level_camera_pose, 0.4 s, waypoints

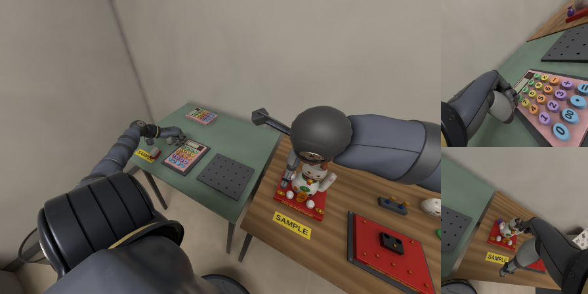R 195 331 259, 0 100 0, 67 0 74, 96, tips 15 -12 123, 21 106 124, 4 106 125, -13 107 122, -28 104 102. L -202 562 611, 34 94 10, -81 34 -47, 0, tips 21 -44 80, 17 -48 125, 6 -44 75, -10 -40 66, -22 -39 60. Base. Camera 602, 0 69 72, 100 0 0
R549583315500600500567500574096t500500500i500500500m500500500r500500500l500500500 L450641403534594510419534453000t500500500i500500500m500500500r500500500l500500500 B500500500

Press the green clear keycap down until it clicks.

R549583316500600500567500574096 L454638400533594509418533453000i500501500
